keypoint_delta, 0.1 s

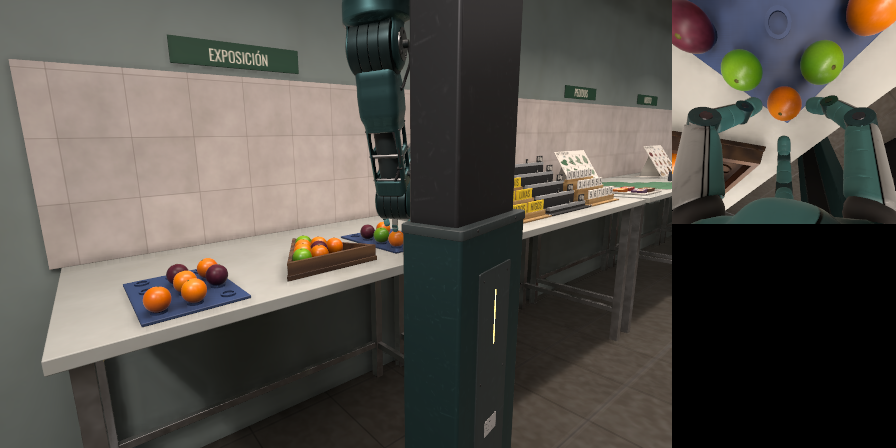R 189 238 1189, -2 100 8, 70 7 -71, 59, tips 0 -38 152, 33 19 152, -33 19 153. Base. Camera 323, -1 19 98, 100 4 0

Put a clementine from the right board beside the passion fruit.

R500504500497499503503499497t500500500i500500500m500500500 B500500500
